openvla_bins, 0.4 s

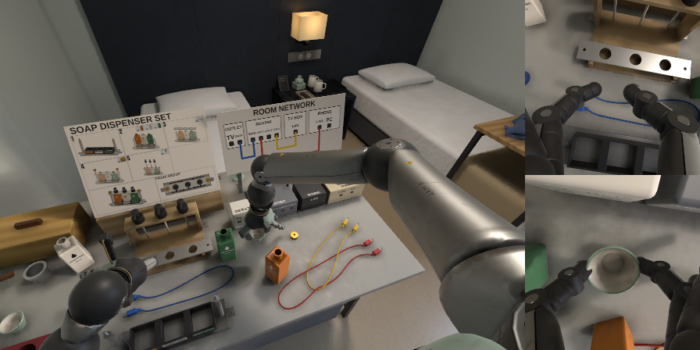R -19 199 844, -7 65 75, 86 -34 37, 41, tips 0 -30 144, 23 90 139, 0 28 146, -23 89 140. L -313 225 605, -26 16 95, 91 -29 30, 22, tips 0 21 145, 23 -102 130, 0 -19 147, -23 -102 130. Base. Camera 1541, 0 -74 -68

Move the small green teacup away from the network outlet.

130 150 112 128 128 128 52 128 126 129 128 123 131 128 130 129 128 127 129 128 128 128 128 128 128 45 128 128 128 128 128 128 128 128 128 128 128 128 128 128 128
